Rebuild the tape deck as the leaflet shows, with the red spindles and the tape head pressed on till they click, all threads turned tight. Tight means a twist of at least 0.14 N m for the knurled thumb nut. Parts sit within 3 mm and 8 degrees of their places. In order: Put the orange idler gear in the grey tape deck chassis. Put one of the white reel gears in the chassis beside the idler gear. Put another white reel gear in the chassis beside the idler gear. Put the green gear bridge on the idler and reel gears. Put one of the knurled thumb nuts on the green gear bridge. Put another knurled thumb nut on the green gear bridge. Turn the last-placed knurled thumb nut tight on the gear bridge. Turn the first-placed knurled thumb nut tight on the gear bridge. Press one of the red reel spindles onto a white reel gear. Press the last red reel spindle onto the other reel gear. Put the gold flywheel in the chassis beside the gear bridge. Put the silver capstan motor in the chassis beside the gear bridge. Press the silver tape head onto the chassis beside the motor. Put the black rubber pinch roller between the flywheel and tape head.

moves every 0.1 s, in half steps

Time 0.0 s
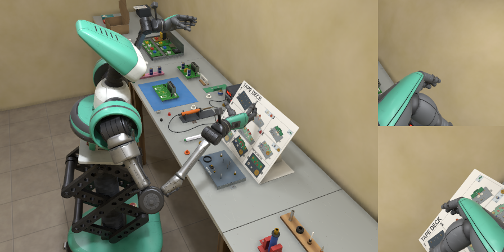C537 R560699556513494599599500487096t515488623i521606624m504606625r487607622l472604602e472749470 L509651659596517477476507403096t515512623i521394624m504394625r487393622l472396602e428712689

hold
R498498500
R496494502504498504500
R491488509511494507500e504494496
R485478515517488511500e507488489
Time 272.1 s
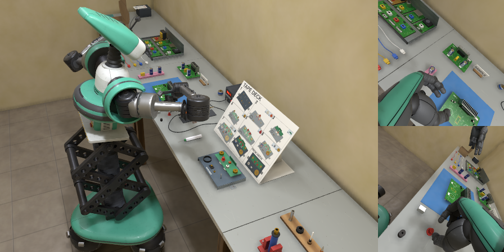C537 R482763645497600506461493592012t515527624i515566625m506543574r490540566l479539559e516694542 L447723731559560447478449417031t515476624i524430625m506430625r490460566l479461560e346722700

R498538502e503512508
R498526500e501506508
R500518500
R502512500
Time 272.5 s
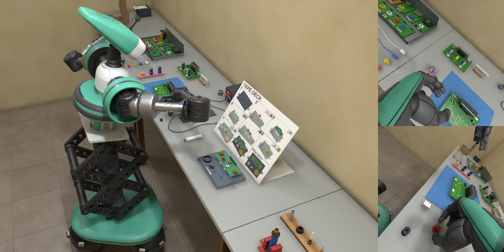C537 R482769645497600506461493592012t515527624i515566625m506543574r490540566l479539559e516697544 L447723731559560447478449417031t515476624i524430625m506430625r490460566l479461560e346722700

hold
R500506500
hold
hold
R500502496t500501500i500498500
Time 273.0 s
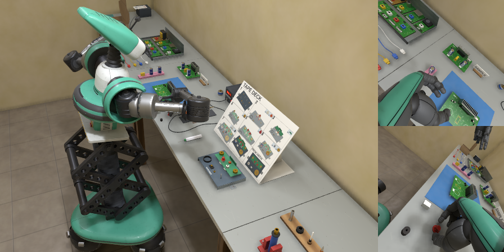C537 R482769645497600506461493592012t515527624i515566625m506543574r490540566l479539559e516697544 L447723731559560447478449417031t515476624i524430625m506430625r490460566l479461560e346722700

R499498494t500504500i500496500
hold
Rt500503500i500496500
Rt500503500i500496500
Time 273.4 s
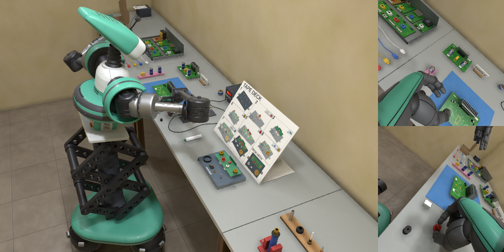C537 R482769644497600506461493592006t515531624i516562625m506543574r490540566l479539559e516697543 L447723731559560447478449417031t515476624i524430625m506430625r490460566l479461560e346722700

Rt500503500i500496500
Rt500503500i500495500
R500498500t500503500i501495500
R500494500t500503500i501495500
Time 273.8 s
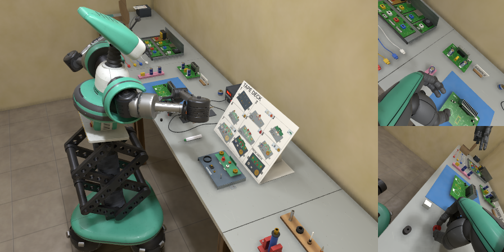C537 R482769644497600506461493592002t515534624i516558626m506543574r490540566l479539559e516697543 L447723731559560447478449417031t515476624i524430625m506430625r490460566l479461560e346722700

R500486500t500502499i500497499
R500474500t501507498i501494497m500500498r500501498l500500498
R500464500t501511496i501490495m501500497r500500497
R500450500i502491496l501500497
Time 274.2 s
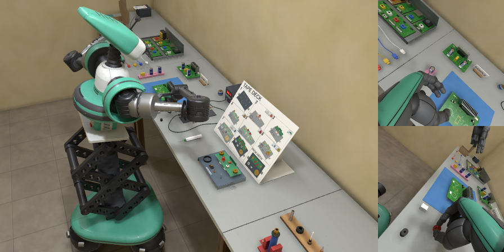C537 R482763644497600506461493592000t515535624i516556625m506543572r490540564l479539558e516695542 L447723731559560447478449417031t515476624i524430625m506430625r490460566l479461560e346722700

R500444500t501511497i502491497m500500497r500500497
R500458500m500500497r500500497l501501498e498476496
Ri501490497m500500497r500500497l500500498
Rm500500497r500500497l500500498
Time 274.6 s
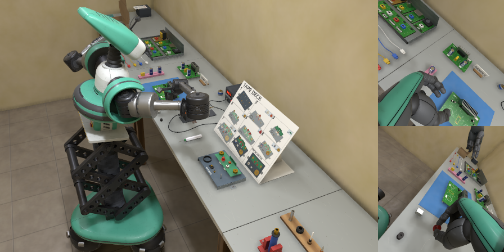C537 R482757644497600506461493592000t515535624i516557625m507543568r490540560l479540555e515691541 L447723731559560447478449417031t515476624i524430625m506430625r490460566l479461560e346722700

hold
R500494500m500500497r500501497l500501498
R502470498500504500500
R507444491500508500500m500500497l500501498
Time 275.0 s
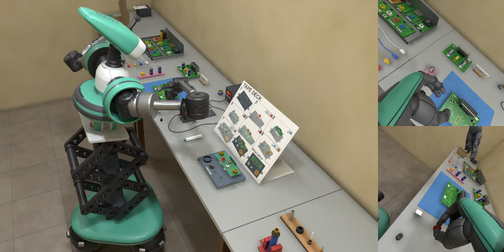C537 R482753644497600507462493592000t515535624i516557625m507544565r491541558l479541553e515690540 L447723731559560447478449417031t515476624i524430625m506430625r490460566l479461560e346722700

R522428472500514500500
R538430450498522500500t502510497m500501498r499501499l500501498
R556450429498528500500e465484405
R565474414498530500500e455498396
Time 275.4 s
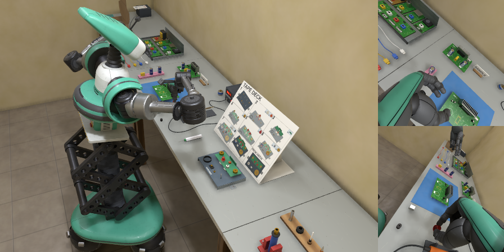C537 R491741633498600507478493597001t516535624i516557625m507545563r490542556l478542551e510685527 L447723731559560447478449417031t515476624i524430625m506430625r490460566l479461560e347722700

R568490408498532500500r500502499e447514396
R570496407498536500500e439522403
R570502407496538500500e436526411
R572500407498538500500e428524418
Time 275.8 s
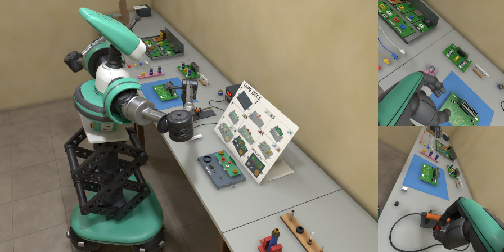C537 R505740614500600506503494600001t516535624i516556625m507545563r490543556l478542550e498689506 L447723731559560447478449417031t515476624i524430625m506430625r490460566l479461560e347723700

R570502405498540498500
R568502406498540498500
R566502408496540500500
R566500410498540500500
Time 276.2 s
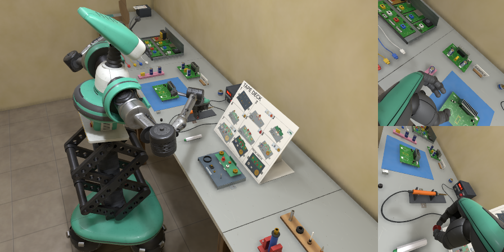C537 R519740595501600505531494595001t516535624i516556625m507545563r490543556l478542550e483695492 L447723731559560447478449417031t515476624i524430625m506430625r490460566l479461560e346722700

R564500408498540498500
R562500406498540498500
R560500404498540500500
R560500402500540500500e444524483
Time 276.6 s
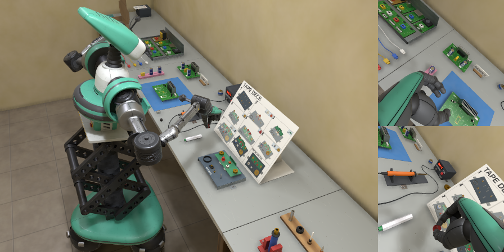C537 R532740576503600505557494582001t516535624i516556625m507545563r490543556l478542550e470700485 L447723731559560447478449417031t515476624i524430625m506430625r490460566l479461560e347722700

R555500399500538498500
R553500397500538498500
R547500393498536500500
R545502392498534500500e457518492
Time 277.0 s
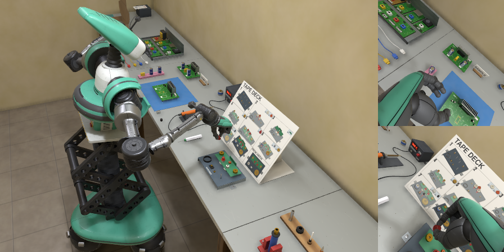C537 R543740554504600504576494565001t516535624i516556625m507545563r490543556l478542550e460704482 L447723731559560447478449417031t515476624i524430625m506430625r490460566l479461560e346722700

R541508394500532498500
R539520398500530498500
R531544417500526498500
R521562442500520500500
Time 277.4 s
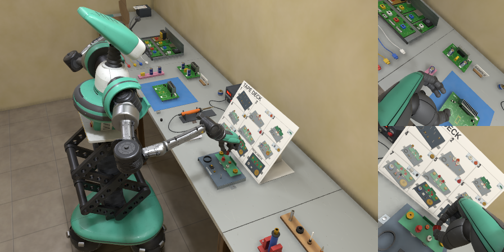C537 R550745536506600504587493550001t516535624i516556625m507545563r490543556l478542550e453706481 L447723731559560447478449417031t515476624i524430625m506430625r490460566l479461560e346722700

R509564471500512500500e488504499
R503554490e496506500
R500530500
hold
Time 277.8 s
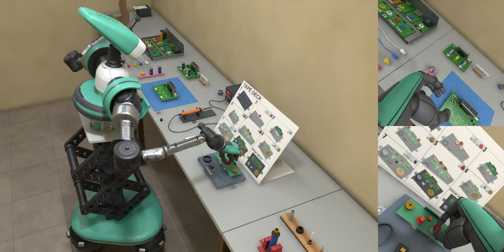C537 R551756532506600504589493545001t516535624i516556625m507545563r490543556l478542550e452707481 L447723731559560447478449417031t515476624i524430625m506430625r490460566l479461560e347722700

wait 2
R500500500
hold
R502502500
R504506502
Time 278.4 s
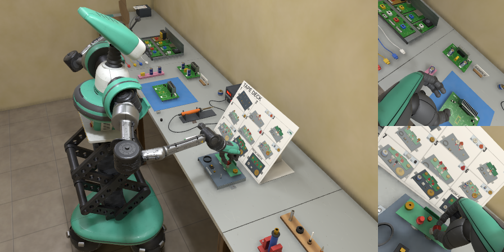C537 R551756532506600504589493545001t516535624i516556625m507545563r490543556l478542550e452707481 L447723731559560447478449417031t515476624i524430625m506430625r490460566l479461560e347722700

R502508502
R500508500
R500506500
R500508500
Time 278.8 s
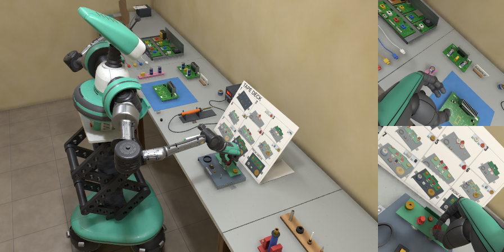C537 R551757533506600504589493545001t516535624i516556625m507545563r490543556l478542550e452707481 L447723731559560447478449417031t515476624i524430625m506430625r490460566l479461560e347722700

hold
hold
hold
R500500498
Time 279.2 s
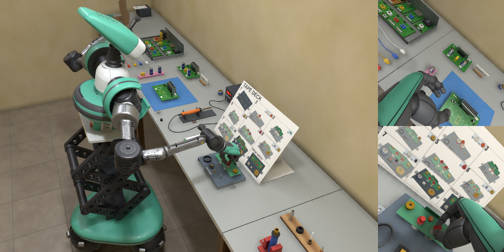C537 R551757533506600504589493545000t516535624i516556625m507545563r490543556l478542550e452706481 L447723731559560447478449417031t515476624i524430625m506430625r490460566l479461560e347722700

R500496498
R498496498
Rt500507498i501494498
Rt500504499i501497499m500500501r500499501l500500501
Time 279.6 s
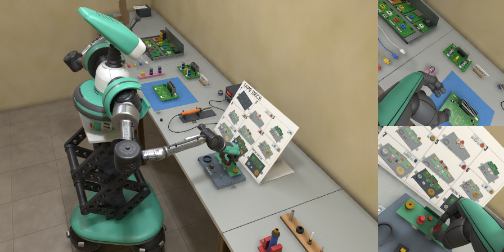C537 R551757532506600504589493545000t516535624i516556625m507545563r490543556l478542550e452707481 L447723731559560447478449417031t515476624i524430625m506430625r490460566l479461560e347722700

Rm500500502r500499502l501499502
Rr500499503
Ri500496499m500500502l501499502
hold
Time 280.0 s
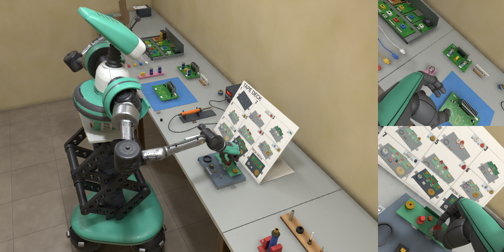C537 R551757533506600504589493545001t515535624i516557625m507545565r490542558l479541553e452706481 L447723731559560447478449417031t515476624i524430625m506430625r490460566l479461560e347722700

hold
R498500502
R498502502
R500504500
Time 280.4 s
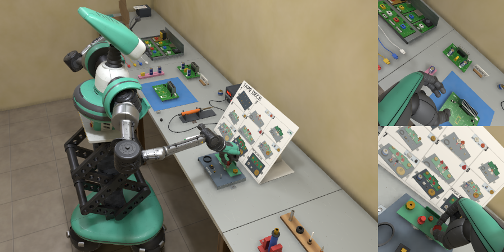C537 R551757533506600504589493545001t515535624i516557626m507545566r490542559l479540553e452706481 L447723731559560447478449417031t515476624i524430625m506430625r490460566l479461560e347722700

R500506498
R500506500
R500504500
hold
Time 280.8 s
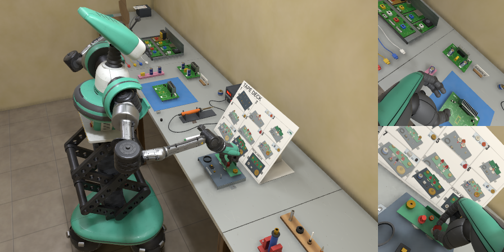C537 R551758533506600504589493545001t515535624i516557626m507545566r490542559l479540553e452706481 L447723731559560447478449417031t515476624i524430625m506430625r490460566l479461560e347722700

hold
R500504500
R500510500
R500514500
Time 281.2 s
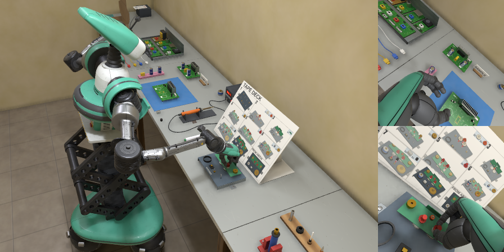C537 R551759533506600504589493545001t515535624i516557625m507545566r490542559l479540553e452706481 L447723731559560447478449417031t515476624i524430625m506430625r490460566l479461560e347722700

R500516500
R500520500t501505498i501495498
R500526498t501506498i501494498
R500530498t501508498i501493498m500500499r500500498l500501499
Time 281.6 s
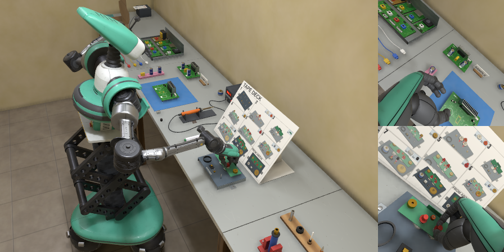C537 R551760533507600504589492545001t515535623i516556625m507545566r490542559l479541553e452706481 L446723731559560447477449417031t515476624i524430625m506430625r490460566l479461560e346722700

R500532498498502502500i501492497m500500498r500501498
Rt501510498i502491497m500500497l500501498
Ri502490497r500501498
R502518496t501510497
